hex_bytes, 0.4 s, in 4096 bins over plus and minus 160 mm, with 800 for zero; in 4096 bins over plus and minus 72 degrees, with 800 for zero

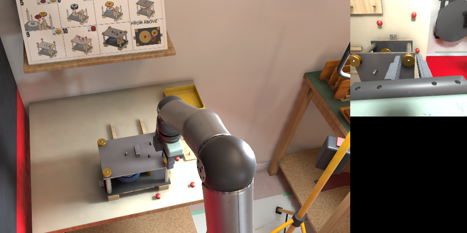R 36 947 670, 0 100 0, 33 0 -94, 33. Base. Camera 1100, 5 74 67, 100 -6 0

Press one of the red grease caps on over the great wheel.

85081F7257FF8007ECBF2800800800
